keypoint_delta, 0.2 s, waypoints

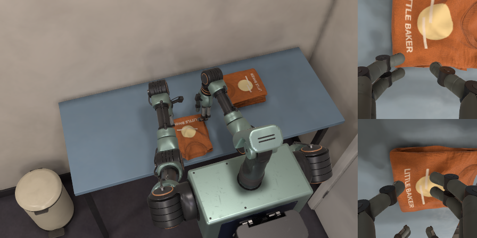R 106 1516 1027, -16 98 -11, 31 -6 -95, 35, tips 0 -26 145, 12 25 147, -12 26 146. L -24 1515 990, 20 98 1, 28 -5 -96, 34, tips 0 26 145, 12 -25 146, -12 -25 146. Base. Camera 1616, 1 84 55, 100 -1 0

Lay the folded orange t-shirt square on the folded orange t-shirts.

R500498498499500504501500496t500500500i500501500m500500500 L502500498501500496499500504t500501501i500500500m500500500 B531500498
